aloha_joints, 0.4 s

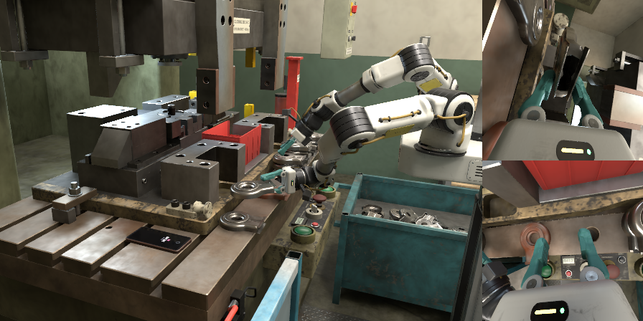R joints -76 63 -61 109 -66 -26 -63, 535 15 137, 64 9 -77, 14 -99 0, 46. L joints 42 93 47 107 0 -108 -137, 520 258 93, 73 68 -3, 2 2 100, 23. Torso joints 771. Camera 174 1362 533, 34 -89 -30, -93 -37 2
[0.733, 1.619, 0.820, 1.869, -0.003, -1.893, -2.388, 0.32, -1.331, 1.102, -1.061, 1.909, -1.149, -0.452, -1.099, 0.64, 0.771]

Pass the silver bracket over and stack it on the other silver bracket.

[0.737, 1.649, 0.825, 1.773, 0.036, -1.895, -2.378, 0.17, -1.332, 1.102, -1.061, 1.910, -1.149, -0.452, -1.099, 0.64, 0.772]
